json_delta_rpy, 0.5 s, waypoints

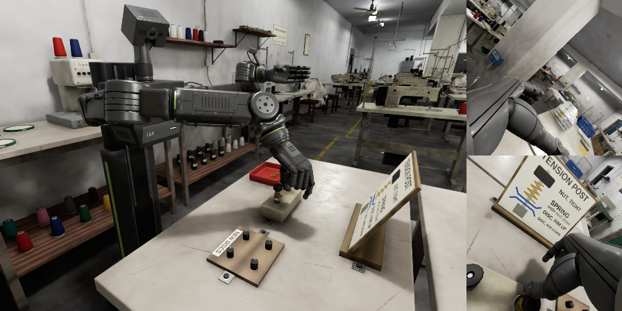R 699 -138 78, 0 0 -100, 98 -19 0, 26, tips 21 14 104, 13 68 105, 5 36 62, -8 33 55, -18 33 50. L 573 192 338, 85 -52 0, -52 -85 -1, 81, tips 13 10 103, 18 -89 104, 3 -90 105, -11 -90 102, -24 -88 86. Base. Camera 840 -642 348, -49 80 -34, 85 52 0

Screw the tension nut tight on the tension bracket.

{"right": {"position": {"x": -34.2, "y": 1.7, "z": 10.9}, "rotation": {"roll": -0.1, "pitch": 0.1, "yaw": 21.4}, "grip": 0.34, "thumb": {"thumb_x": -11.3, "thumb_y": -2.1, "thumb_z": -0.5}, "index": {"index_x": 0.0, "index_y": 0.1, "index_z": 0.0}, "middle": {"middle_x": -0.3, "middle_y": 0.3, "middle_z": -0.4}, "ring": {"ring_x": 0.0, "ring_y": 0.0, "ring_z": -0.5}, "little": {"little_x": 0.5, "little_y": -0.1, "little_z": -0.3}}, "left": {"position": {"x": -0.5, "y": -1.6, "z": 0.6}, "rotation": {"roll": 0.1, "pitch": -0.1, "yaw": 0.0}}, "base": {"forward": -0.1, "left": -0.1, "turn_left": 0.0}}
